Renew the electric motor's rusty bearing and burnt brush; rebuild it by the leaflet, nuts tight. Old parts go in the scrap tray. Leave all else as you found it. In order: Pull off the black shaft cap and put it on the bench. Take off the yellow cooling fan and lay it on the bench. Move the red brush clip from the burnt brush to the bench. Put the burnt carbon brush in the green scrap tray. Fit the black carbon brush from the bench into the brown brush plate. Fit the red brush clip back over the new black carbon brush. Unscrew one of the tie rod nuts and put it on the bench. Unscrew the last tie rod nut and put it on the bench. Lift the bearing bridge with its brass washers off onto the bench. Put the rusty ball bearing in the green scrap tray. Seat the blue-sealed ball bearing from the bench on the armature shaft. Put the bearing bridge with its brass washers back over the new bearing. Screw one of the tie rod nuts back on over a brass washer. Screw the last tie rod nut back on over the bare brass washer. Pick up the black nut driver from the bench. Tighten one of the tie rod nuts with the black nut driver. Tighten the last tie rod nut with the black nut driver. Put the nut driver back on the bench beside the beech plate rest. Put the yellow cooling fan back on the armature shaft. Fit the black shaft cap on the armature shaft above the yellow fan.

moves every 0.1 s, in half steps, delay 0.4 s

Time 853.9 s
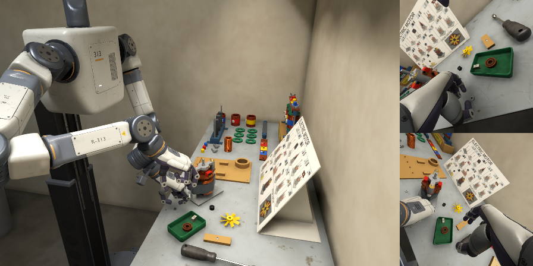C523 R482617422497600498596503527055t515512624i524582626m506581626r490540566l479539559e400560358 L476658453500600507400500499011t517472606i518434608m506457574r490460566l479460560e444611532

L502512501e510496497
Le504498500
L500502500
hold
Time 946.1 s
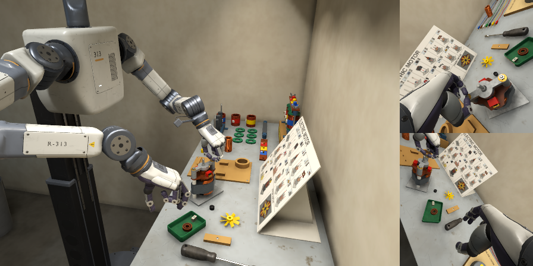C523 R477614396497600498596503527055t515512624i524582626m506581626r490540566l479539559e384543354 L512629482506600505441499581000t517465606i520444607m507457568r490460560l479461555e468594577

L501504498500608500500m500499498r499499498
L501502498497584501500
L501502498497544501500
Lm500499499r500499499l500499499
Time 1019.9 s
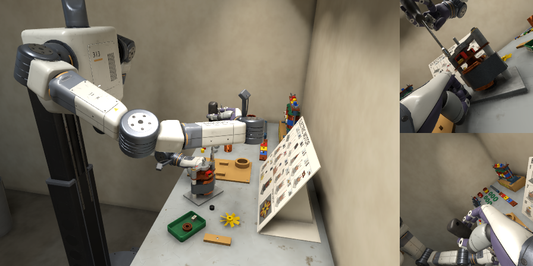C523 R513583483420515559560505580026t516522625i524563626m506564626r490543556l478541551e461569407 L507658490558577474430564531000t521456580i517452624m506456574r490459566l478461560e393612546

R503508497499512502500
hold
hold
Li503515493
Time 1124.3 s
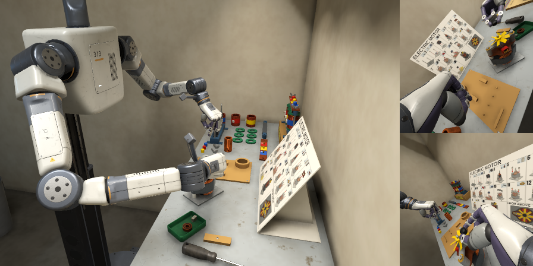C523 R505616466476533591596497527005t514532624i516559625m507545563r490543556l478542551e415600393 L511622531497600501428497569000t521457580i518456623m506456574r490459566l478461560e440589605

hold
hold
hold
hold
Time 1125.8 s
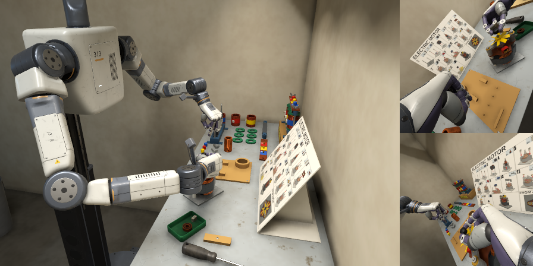C523 R503618473474525593596500527005t515532624i516559625m507545563r490543556l478542551e414603397 L511622531497600501428497569000t521457580i518456623m506456574r490459566l478461560e440589606

R500508500t501507498
R500506500i501493498m500500501l501499501
R500504500r500500501
R500504500
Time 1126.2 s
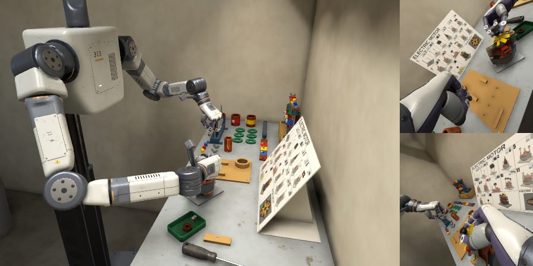C523 R503621473474525593596500527005t515532624i516559625m507545563r490543556l478542551e414603398 L511622531497600501428497569000t521457580i518456623m506456574r490459566l478461560e440589606

hold
R502502501
R499502502
hold
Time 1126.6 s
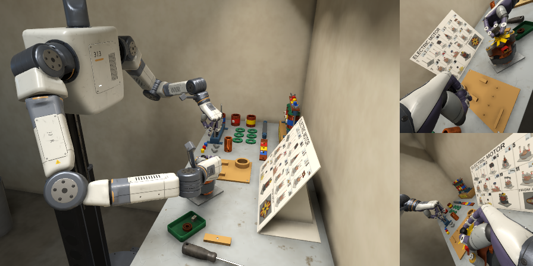C523 R503622473474525593596500527005t515532624i516560625m507545564r490542557l478541552e414603399 L511622531497600501428497569000t521457580i518456623m506456574r490459566l478461560e440589606

R498500499
R499500497
hold
R500502500t500507499m500499501
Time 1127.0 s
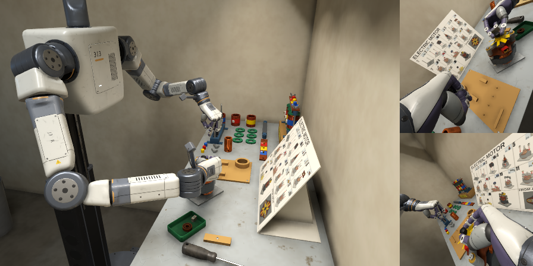C523 R503622473474525593596500527005t515532624i516560625m507545564r490542558l478541552e414604399 L511622531497600501428497569000t521457580i518456623m506456574r490459566l478461560e440589606

R500504500
R500504500
hold
hold
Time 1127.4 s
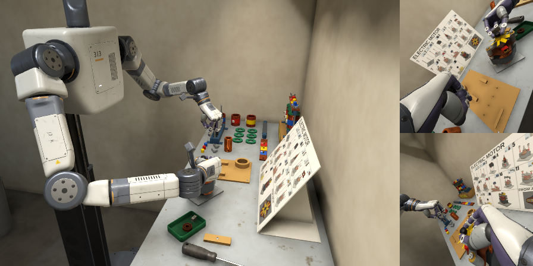C523 R503622473474525593596500527005t515532624i516560625m507545564r490542558l478541552e414604399 L511622531497600501428497569000t521457580i518456623m506456574r490459566l478461560e440589606

R500502500
Rt500505499i501495499
R500502500t500502500i500498500
Rt500499500i500501500
Rt500497500i499503500
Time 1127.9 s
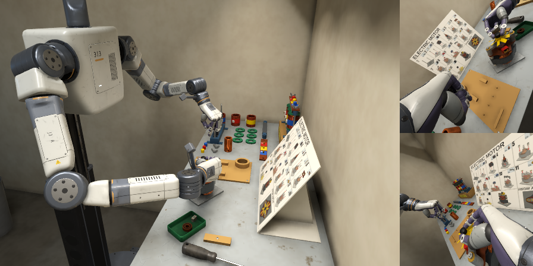C523 R503622473474525593596500527005t515532625i516560625m507544565r490542558l478541552e414604399 L511622531497600501428497569000t521457580i518456623m506456574r490459566l478461560e440589606

Rt500495499i500505499
Rt500494499i499507499m500500502r500498503l500499503
Ri500505500r500498504l500499504
Rt501498500m499500507r500499503l500499503
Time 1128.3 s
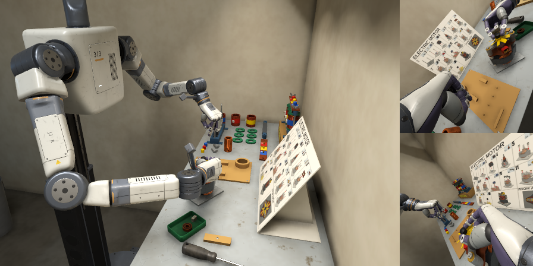C523 R503623473474525593596500527007t515531625i516561626m507544565r490542558l478541552e414604399 L511622531497600501428497569000t521457580i518456623m506456574r490459566l478461560e440589606

Rr500500502
R500492500493500497500t500501500r500500502l500500502
R499484502484500496500m500500502
R499474502475500493500m500500502r500500502
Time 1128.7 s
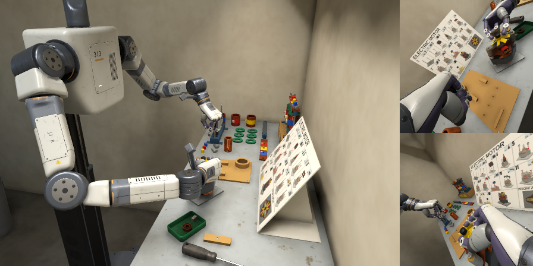C523 R503623473474525593596500527016t515525624i515568625m507544567r490541561l478540555e414604399 L511622531497600501428497569000t521457580i518456623m506456574r490459566l478461560e440589606

R499472502469498491500m500500502r500500502l501500502
R501478503466498489500r500500502
R500484504464496488500t500504500i500495500r500500502l501499502
R500490506464494488500
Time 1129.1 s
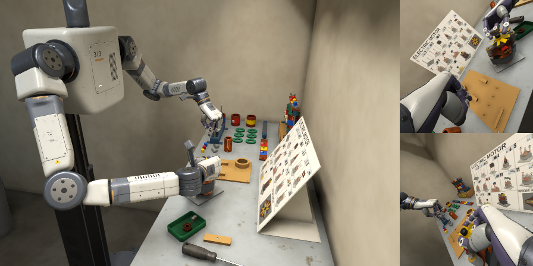C523 R503621473474532591596500527015t515526624i515568626m506543572r490541563l478540557e415601395 L511622531497600501428497569000t521457580i518456623m506456574r490459566l478461560e440589606

R500490504464494487500i500495500
R500490504464494487500t500503500i500494500
R498490506464494487500t500503500i500494500
R497490507465494485500i500494500
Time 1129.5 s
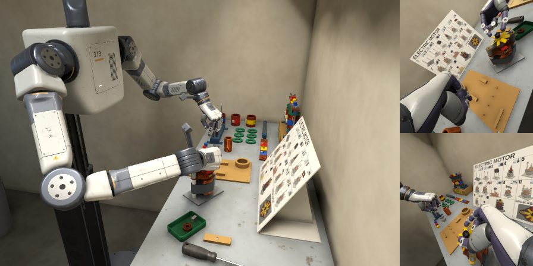C523 R503618473476555580596500529012t515528624i515566626m506543574r490541565l479539559e419595388 L511622531497600501428497569000t521457580i518456623m506456574r490459566l478461560e440589606

R498492506465496485500t500503500i501494500
R500492506465496485500t500503501i501494500
R499492508465496485500t500504500i501494499
R497494507464496487500t500504500
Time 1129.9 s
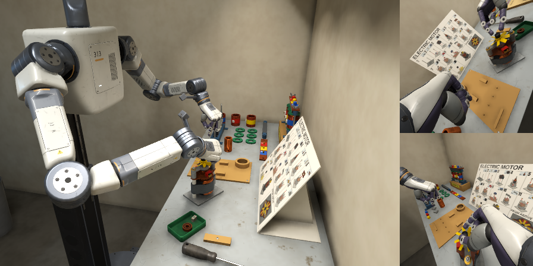C523 R503617474479575563594498533005t515532624i516559626m506544574r490541566l479539560e424590386 L511622531497600501428497569000t521457580i518456623m506456574r490459566l478461560e440589606

R498498506464500487500t500506500
R498502506463500486500
R498502506464500487500t500505500e530492516
R498502506466502487500t500503499i500499500
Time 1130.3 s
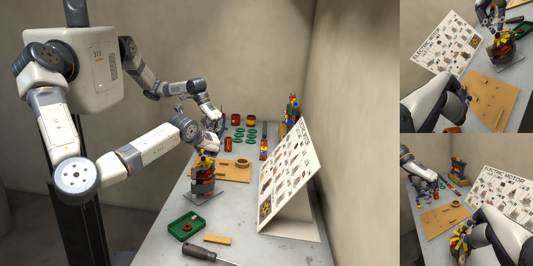C523 R503616474487590542593496536000t515535625i517552625m506544574r490541566l479539560e429588387 L511622531497600501428497569000t521457580i518456623m506456574r490459566l478461560e440589606

R498500506471502487500t501507497i501493498m500500499r500500499l500500499
R498502506476500491500t501505498i501495498m500500497r500500497l500500497
R499500502481500493500t500505499
R500502500489500496500m500500497r500500497l501500497
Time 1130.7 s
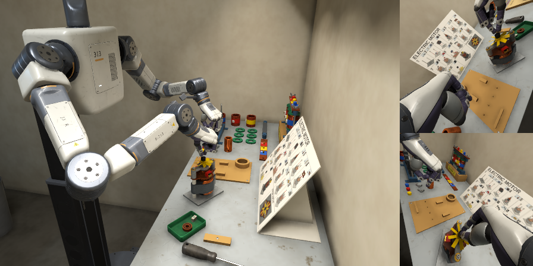C523 R503616474496598518593497537000t515539625i517552625m506544574r490541566l479539560e435587391 L511622531497600501428497569000t521457580i518456623m506456574r490459566l478461560e440590606

Rm500500497r500501498l500501498
Rr500501498
Rt500504498l500501499
Ri500496499
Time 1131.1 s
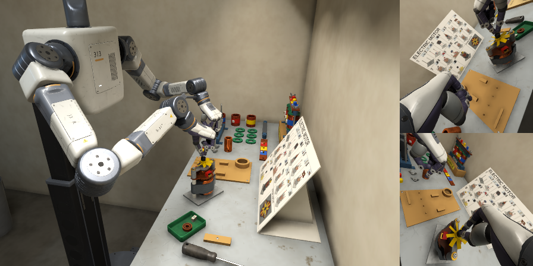C523 R503616474503600502593496537000t515540624i517551625m506544571r490541563l479539557e438587393 L511622531497600501428497569000t521457580i518456623m506456574r490459566l478461560e440590605

R500502500t500503498
R500508500
R500514500i501496499
R500516500
R500516500t501506498i501494498
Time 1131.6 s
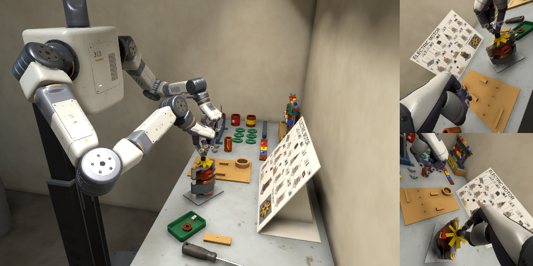C523 R503617474503600501593496537000t515540624i517552625m506544569r490541561l479540555e438587393 L511622531497600501428497569000t521457580i518456623m506456574r490459566l478461560e440589606

R500522500t501507498i501493497
R500528500t501508498m500500499
R501532498
R501534498i501493498
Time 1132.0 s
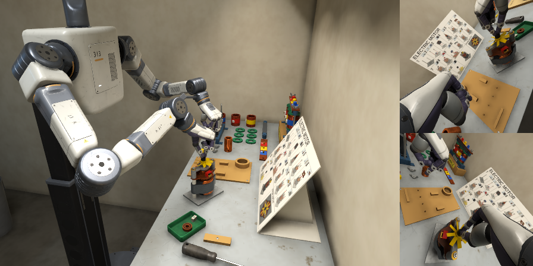C523 R503618474504600502593496537000t515540624i517551625m506544569r490541561l479540555e437588394 L511622531498600501428497569000t521457580i518456623m506456574r490459566l478461560e440589606

hold
R503536499
R503538499
hold
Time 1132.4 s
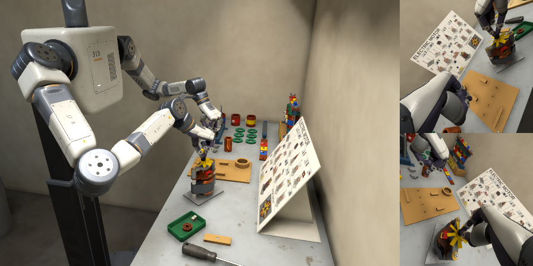C523 R502618474505600502593495537000t514541624i517552625m506544568r490541561l479540555e437588394 L510622531498600501428497569000t521457580i518456623m506456574r490459566l478461560e440589605

Rl500500499
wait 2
R503524497
R503508497t502507498
R504480495t501500500i500500499m500500501r500500501l500500501
R499454487t501488501i499513501m500500504r500499503l501499503
R484446458500502500500t501480500i499522500m500500506r500499505l501498503
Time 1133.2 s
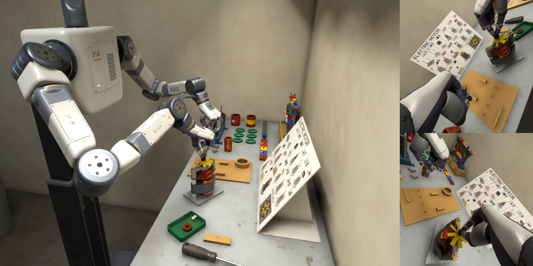C523 R502618475505600502593495537000t514541624i517551626m506544568r490541561l479540554e437588394 L510622531498600501428497569000t521457580i518456623m506456574r490459566l478461560e440590605

R469458424499504502500t501481500i499521500m500500502r500498503l501499503
R461476400499506502500t500488500m500500502r500500502l500500502
R461490393499506502500m500500502e429462417
R462496391499506504500m500500502l500500501
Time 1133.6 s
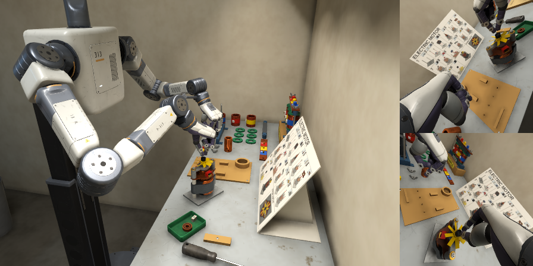C523 R503613473503600501593497537000t515535624i516557626m506544570r490541563l479539556e438585391 L512622531497600501428497569000t521457580i518456623m506456574r490459566l478461560e440590606

R461500393498506506500l500500501
R462502398499506504500
R461506400499506504500
R466516410499506504500
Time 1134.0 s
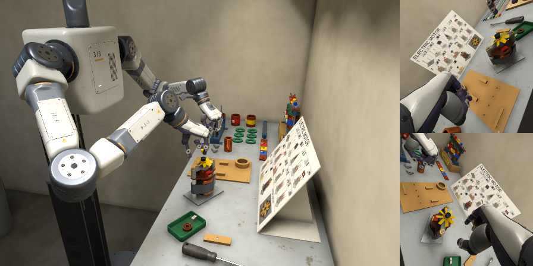C523 R495608453502600501594498533025t515520624i515574625m506543574r491540566l479539559e424578374 L511622531497600501428497569000t521457580i518456623m506456574r490459566l478461560e440589606

R470526422
R480534445
R488540465500502500500
R495538485
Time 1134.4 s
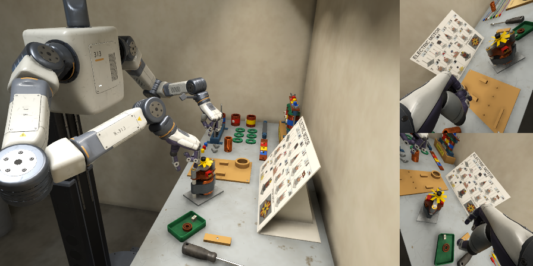C523 R487609432499600499596501529025t515519625i515575625m506543574r491540566l479539559e406568363 L511622531497600501428497569000t521457580i518456623m506456574r490459566l478461560e440589606

R498530495
R500516500
R500506500
hold
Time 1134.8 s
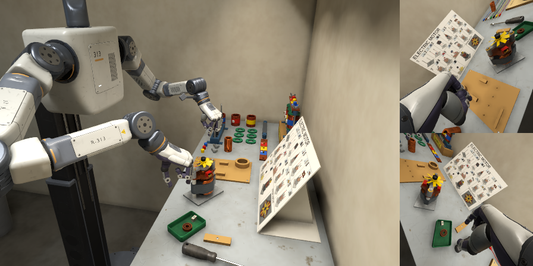C523 R483616422499600500596501527025t515519625i515575625m506543574r491540566l479539559e398565360 L511622531497600501428497569000t521457580i518456623m506456574r490459566l478461560e440589606

hold
hold
hold
hold
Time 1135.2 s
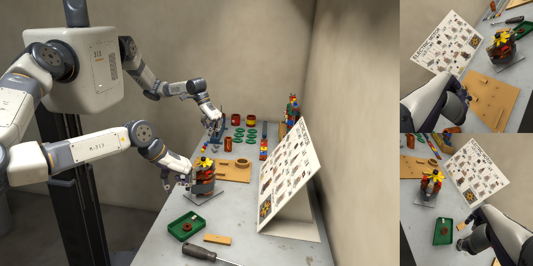C523 R483619421499600499596501527025t515519625i515575625m506543574r491540566l479539559e397565360 L511622531497600501428497569000t521457580i518456623m506456574r490459566l478461560e440589606

hold
hold
hold
hold
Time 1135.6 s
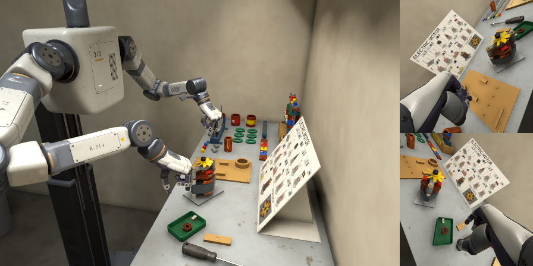C523 R483619421499600499596501527025t515519625i515575625m506543574r491540566l479539559e398565360 L511622531497600501428497569000t521457580i518456623m506456574r490459566l478461560e440589606

hold
hold
hold
hold
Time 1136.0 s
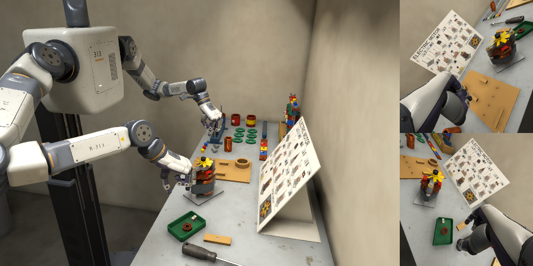C523 R483619421499600499596501527025t515519625i515575625m506543574r491540566l479539559e398565360 L511622531497600501428497569000t521457580i518456623m506456574r490459566l478461560e440589606

done
